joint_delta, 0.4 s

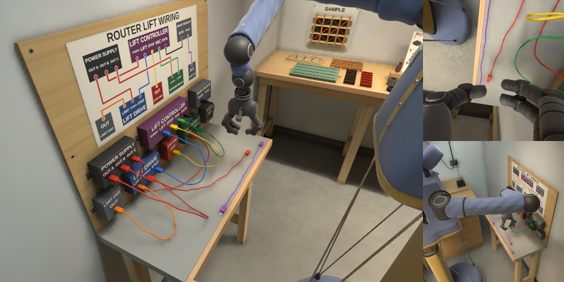R joints 95 33 -117 122 -79 -11 174, 591 -202 160, 2 -21 -98, 100 8 0, 24, tips 0 -24 159, 15 23 160, -15 22 160. Torso joints 869. Base. Camera 332 682 768, 33 -74 -58, -91 -41 0

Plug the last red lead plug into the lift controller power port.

R418551528469487441492499t500500500i500501500m500500500 T499 B500500500
